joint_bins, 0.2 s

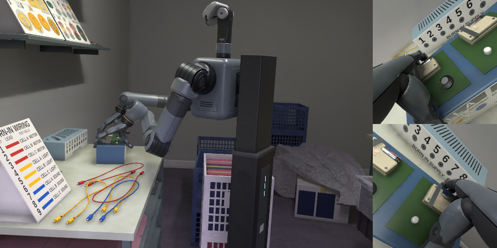R joints 55 13 -30 49 43 -66 -11, 723 -89 889, -14 -11 -98, 78 59 -18, 96, tips 19 -35 108, 31 119 114, 6 126 112, -20 125 109. L joints 17 15 -40 102 -14 -96 77, 546 115 886, 2 -1 -100, -82 -58 -1, 96, tips 15 35 108, 32 -134 103, 6 -130 109, -21 -131 104. Torso joints 706. Base. Camera -665 1527 1307, 49 -86 -16, -86 -51 4

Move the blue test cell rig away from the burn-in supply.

129 127 128 126 129 128 127 255 127 128 128 128 131 127 128 128 128 128 128 128 128 128 128 128 128 128 128 255 128 126 129 128 129 129 128 129 129 128 128 128 128 128 128 128
